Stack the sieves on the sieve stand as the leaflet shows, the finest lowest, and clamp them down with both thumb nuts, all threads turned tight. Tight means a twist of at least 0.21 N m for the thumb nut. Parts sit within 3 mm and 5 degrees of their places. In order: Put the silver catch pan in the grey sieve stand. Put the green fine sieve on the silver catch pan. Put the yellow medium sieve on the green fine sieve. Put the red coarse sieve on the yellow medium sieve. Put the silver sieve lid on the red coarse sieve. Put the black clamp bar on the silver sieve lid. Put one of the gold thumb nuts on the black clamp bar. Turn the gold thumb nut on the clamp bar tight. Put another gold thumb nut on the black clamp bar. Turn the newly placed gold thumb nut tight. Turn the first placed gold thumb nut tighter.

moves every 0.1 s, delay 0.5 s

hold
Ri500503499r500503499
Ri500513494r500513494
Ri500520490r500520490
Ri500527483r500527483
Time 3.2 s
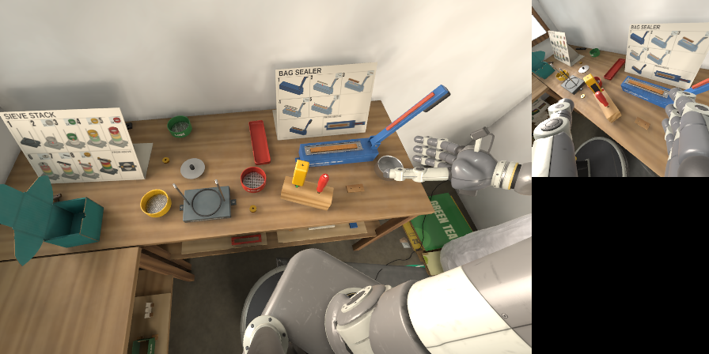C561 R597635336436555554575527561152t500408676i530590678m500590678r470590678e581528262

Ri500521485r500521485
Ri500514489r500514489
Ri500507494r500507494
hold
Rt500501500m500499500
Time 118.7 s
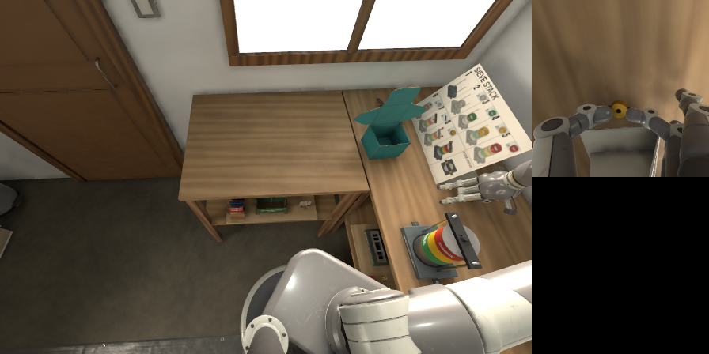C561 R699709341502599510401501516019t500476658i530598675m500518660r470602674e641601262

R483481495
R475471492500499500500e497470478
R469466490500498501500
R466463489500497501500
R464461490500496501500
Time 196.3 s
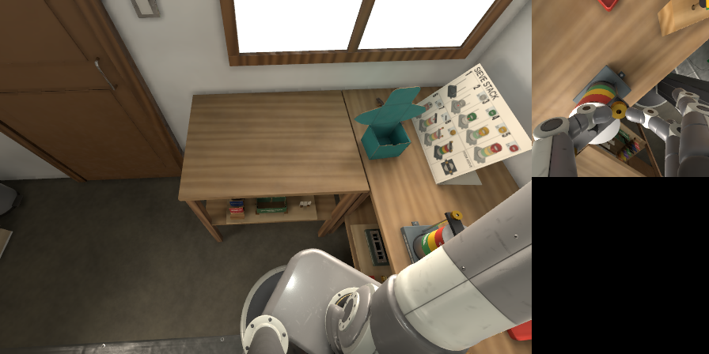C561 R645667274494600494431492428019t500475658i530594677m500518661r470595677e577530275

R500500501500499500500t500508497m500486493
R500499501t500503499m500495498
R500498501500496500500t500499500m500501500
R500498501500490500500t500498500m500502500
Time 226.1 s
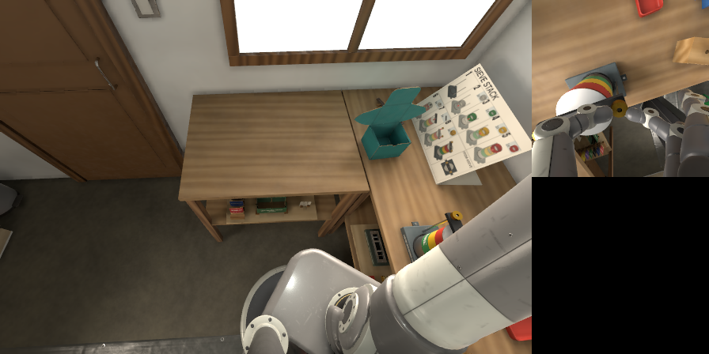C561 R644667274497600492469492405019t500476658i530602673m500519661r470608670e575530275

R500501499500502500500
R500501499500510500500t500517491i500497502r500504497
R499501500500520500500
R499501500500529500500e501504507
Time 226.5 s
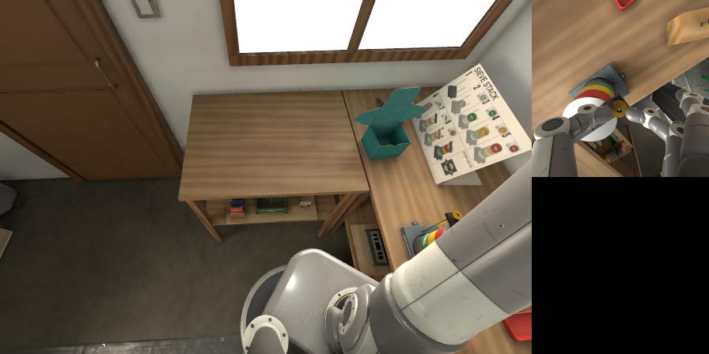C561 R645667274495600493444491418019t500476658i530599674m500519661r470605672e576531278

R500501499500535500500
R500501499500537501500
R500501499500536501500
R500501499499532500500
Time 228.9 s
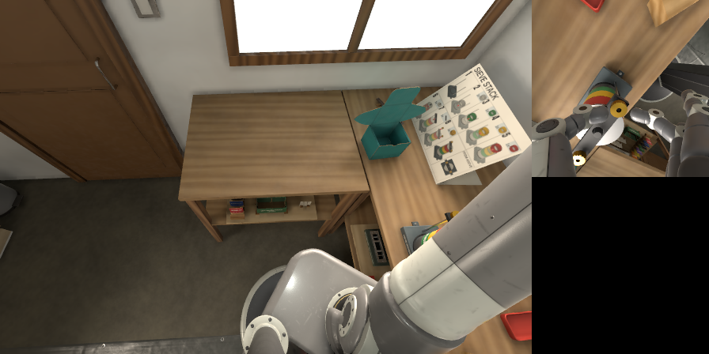C561 R644667274493600495420491440032t500470658i530606671m500526661r470611668e575532280

R501500500500449500500i500503497r500502498
R500499500500450500500i500503497
R500499500500450500500i500503497
R500500500501451500500i500503497
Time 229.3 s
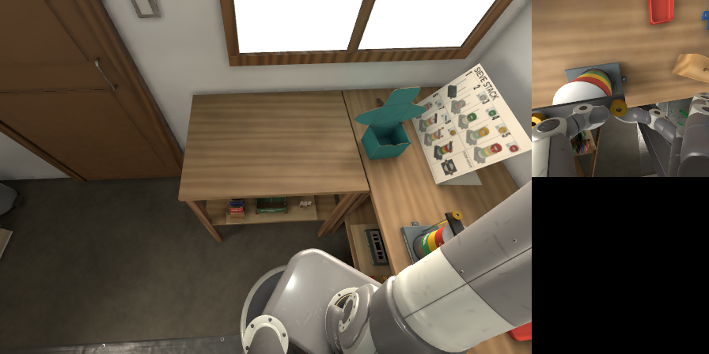C561 R645667274499600491496491400032t500471657i530620661m500527660r470622660e575529273

R500500500501453500500
R500500500500456500500
R500500500500457500500
R500500501500458500500i500506495
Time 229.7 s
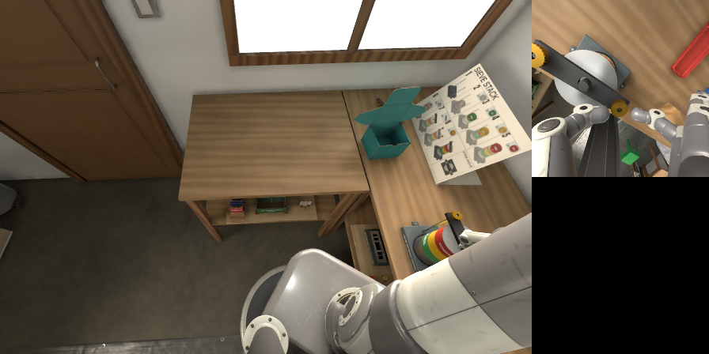C561 R645667274506600493569491428032t500471658i530617663m500527660r470624657e575527266

R500500500500458500500
R500500500501461500500
R500500500501476501500i500505496
R500500500500492501500i500505496
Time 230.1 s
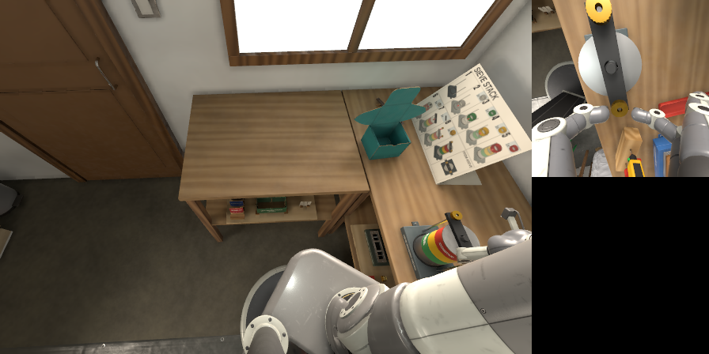C561 R645667274509600499599491491032t500471658i530615665m500527661r470624657e575525259

Ri500505496
Ri500504496
Rt500504500m500495499
R500501500t500505500
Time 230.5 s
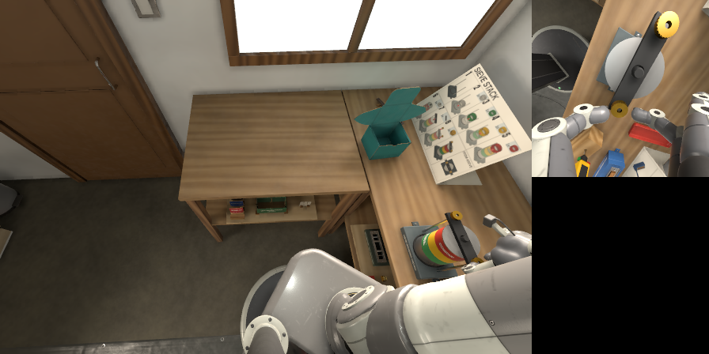C561 R645667275508600505587491549032t500471658i530618663m500527661r470624657e576524254

R500502500m500495500
Rt500503500m500495500
R500501500t500502500m500495500
Rt500498500m500495500
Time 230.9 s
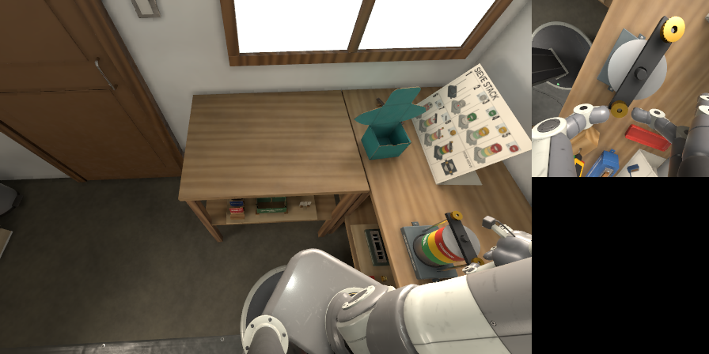C561 R645667275507600504585492551032t500471658i530623659m500527661r470624657e577524254

R500500500500502500500m500499500
R500500500500512500500t500505497i500497503m500491495r500497503
R500500499500523500500t500512494i500493506m500482489r500493506
R499500499500533500500t500516492i500493506m500475484r500493506
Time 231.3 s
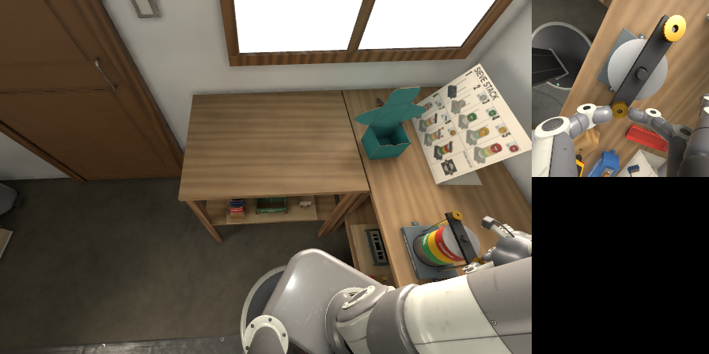C561 R645668275507600505585492551021t500476658i530624657m500521660r470624657e577525254

R499500499500539500500i500492506r500492506
R499500500500541500500t500517492i500492506m500473484r500492506
R499501500499541500500i500492506m500473483r500492506
R500501499499540500500t500516491i500492505r500492505
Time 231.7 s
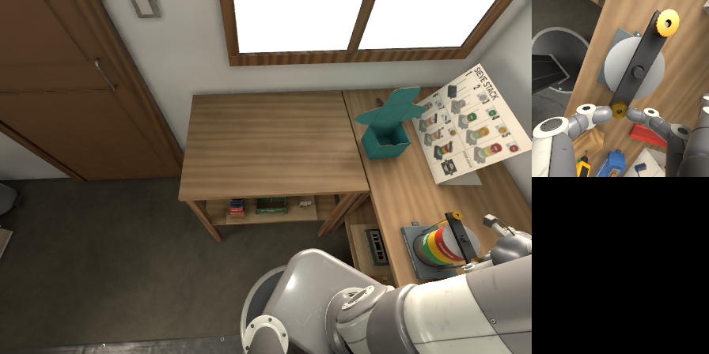C561 R645668275508600504591491540019t500476657i530623658m500519660r470623658e577525255

R500501500500539499500i500492505r500492505
R500501500500536499500i500492505r500492505
R500501500500533500500i500492505r500492505
R500501500499529500500
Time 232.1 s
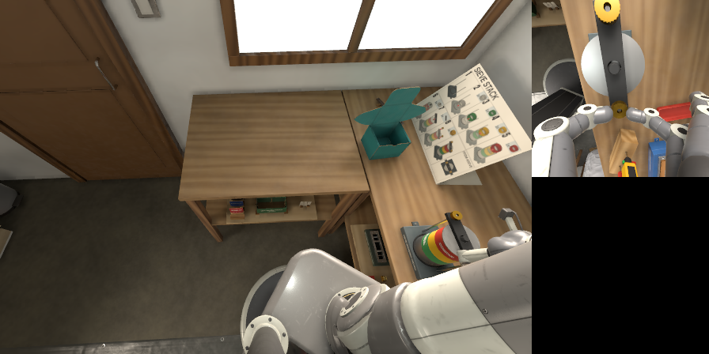C561 R645667274508600499598492483019t500477658i530613666m500519661r470613666e575525258

R500501500499525500500
R500501500500519500500
R501501500500514500500
hold
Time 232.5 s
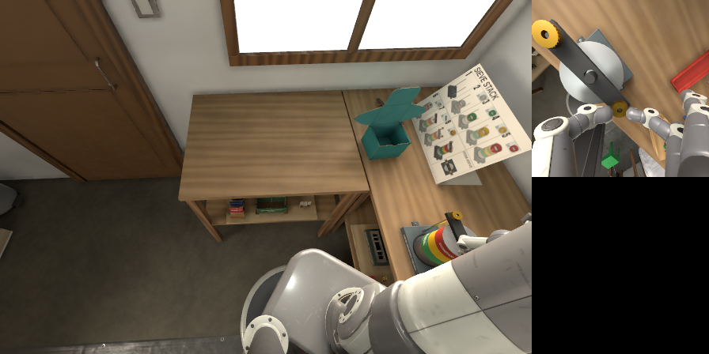C561 R645667274506600495574492433019t500477658i530604672m500519661r470604672e575526264

R500501500500502499500
hold
hold
R500500500t500512494m500479488
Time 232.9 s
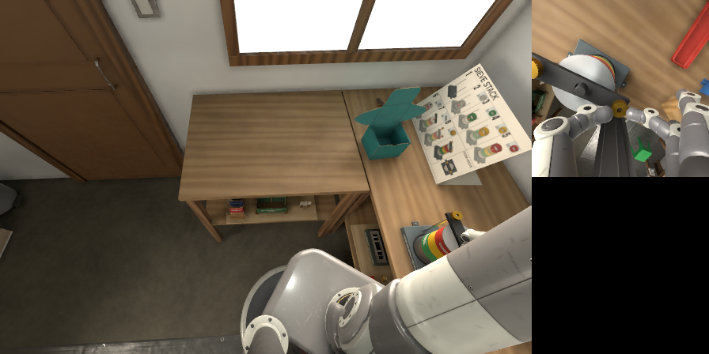C561 R645667274504600493547492412019t500476658i530599675m500519661r470599675e575527267

Rt500504498m500492496
R500499500t500499500m500501500
R500498500t500498500m500502500
R500496500t500496500m500504500
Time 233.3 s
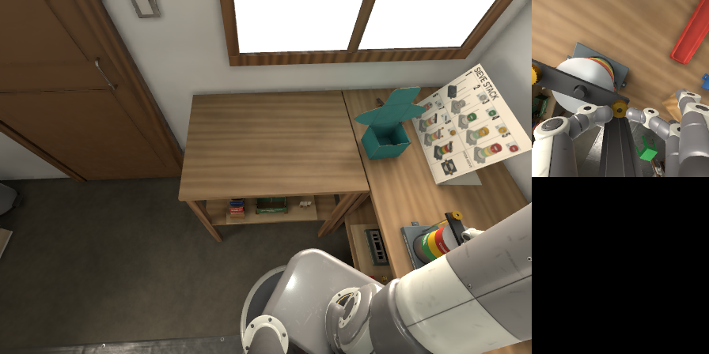C561 R645667274504600492544491411019t500477658i530599675m500519661r470599675e575527268

R500494499t500493500i500506497m500508500r500506497
R500490500500495500500t500490500i500514491m500511499r500514491
R500487501500488500500t500493500i500514491r500514491
R500490501500476500500i500513491r500512491
R499495502500464501500i500513490r500513490
R499498504500459501500i500510492r500510492
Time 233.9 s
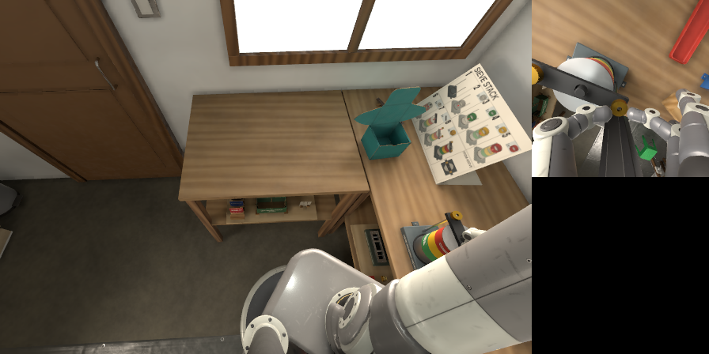C561 R645667274504600492544491411022t500475658i530599675m500521661r470599675e574527267

R500498507500457500500r500507494
R499498508500456500500i500503497
R499499510500457500500
R500499511500457500500r500501499
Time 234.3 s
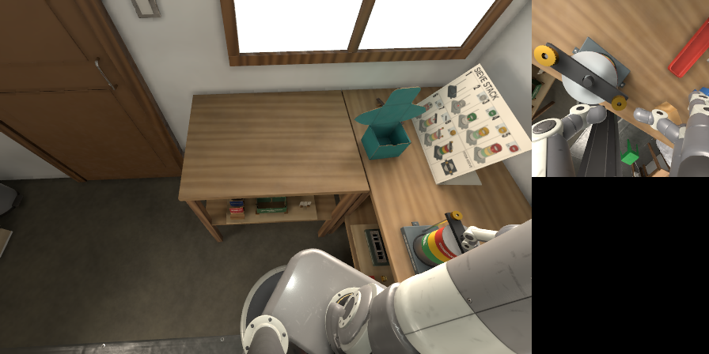C561 R645662274506600494567491426041t500467657i530616664m500531660r470615665e571525263

R499499512500457500500i500504497
R499499513501457500500
R499500513501457500500i500503497
R500501513500457500500i500501499
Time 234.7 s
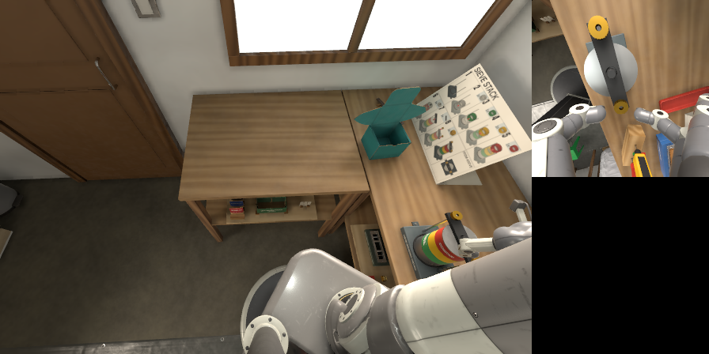C561 R644661278509600498598491484042t500466658i530623658m500531660r470624658e571524258

R500501514500457501500
R499500514500457501500
R499500513501457500500
R499501512501456500500
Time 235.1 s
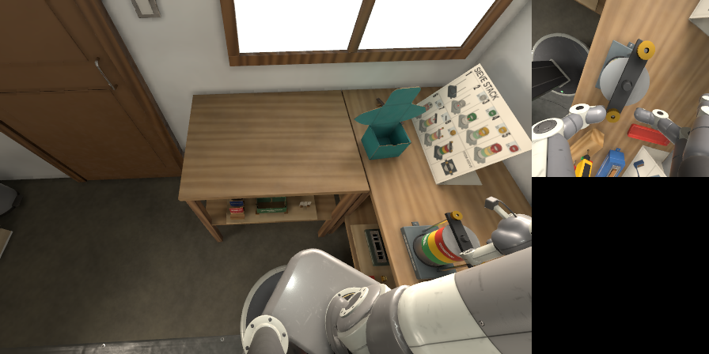C561 R644661283508600504587491549042t500466658i530625657m500531660r470624657e572523256

R500501512500456500500
R500501512500457500500
R500501512501457500500
R500501513501457500500
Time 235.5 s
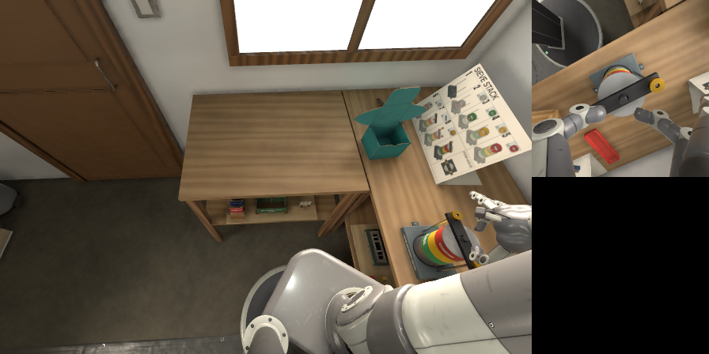C561 R644661290503600508537492592042t500466658i530625656m500531660r470625657e575524256

R500501515500458500500
R499502518500459500500
R499501521500462500500
R499501519500470500500
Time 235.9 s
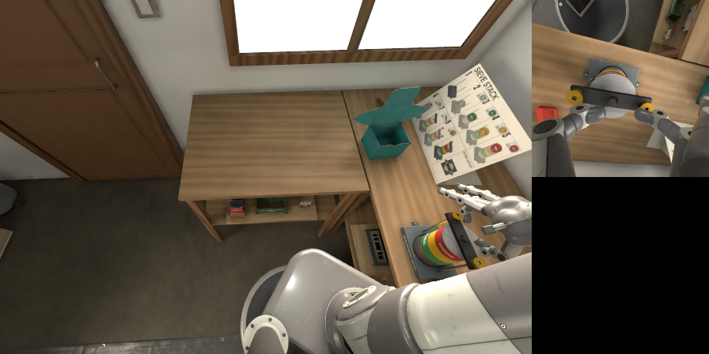C561 R643661295498600508471492595042t500466658i530625656m500531660r470625657e579526256

R499501516500480500500
R500501510500489500500
R500500505500495500500
R500500501
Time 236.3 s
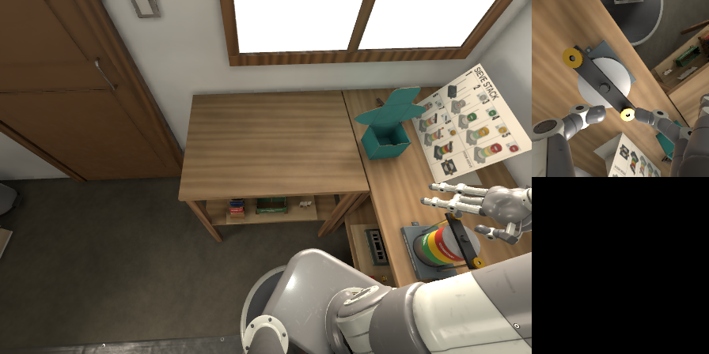C561 R643662302493600505419491558042t500466658i530625656m500531660r470625657e584528258

hold
hold
hold
R500506500t500506500m500495500
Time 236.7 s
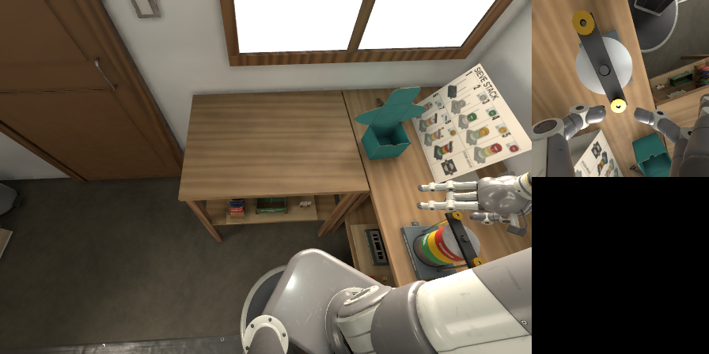C561 R643662308492600503406491533042t500466658i530625656m500531660r470625657e588530260

R500511500
R500511500m500495500
R500508500t500504500m500495500
R499504500m500495500
R500502500t500503500m500495500
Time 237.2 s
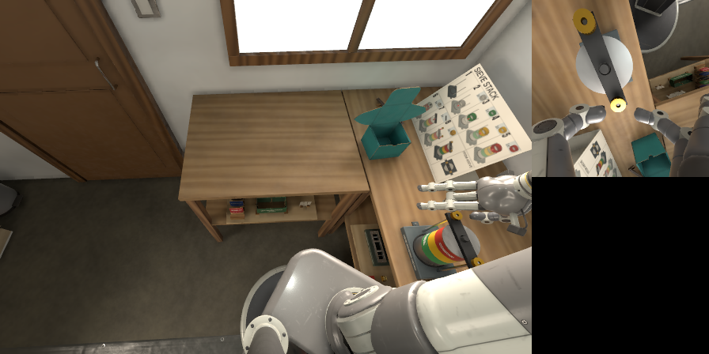C561 R643663308492600503406491533042t500466658i530625656m500531660r470625657e588530261

Rt500503500m500495500
Rt500503500m500495500
Rt500501500m500495500
R499500500500501500500t500498500m500495500
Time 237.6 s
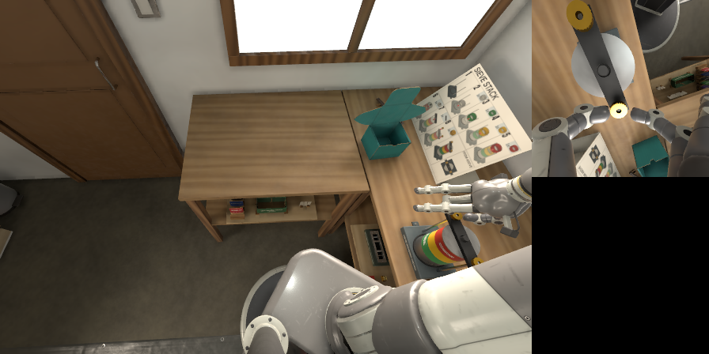C561 R643667308492600503406491533029t500472658i530625656m500525660r470625657e591532262

R499500500500507500500t500502498i500499501m500495497r500499501
R500500500500516500500t500510495i500494505m500487492r500494505
R501500500500529500500t500516492i500493506m500479486r500493506
R501500500500540500500t500517491i500493506m500475484r500492506
